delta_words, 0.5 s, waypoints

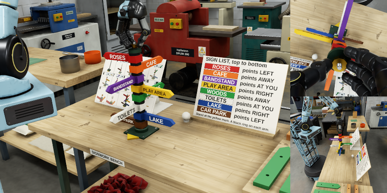R -66 291 1415, -3 100 1, -90 -3 44, 26, tips 0 -24 175, 30 19 177, 0 25 178, -30 18 177. Base. Camera 711, -3 36 93, 100 7 0

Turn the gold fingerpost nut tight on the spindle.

R left 2 near 2 cw 49 close 17t500519492i500490496m500483495r500491497 B500500500
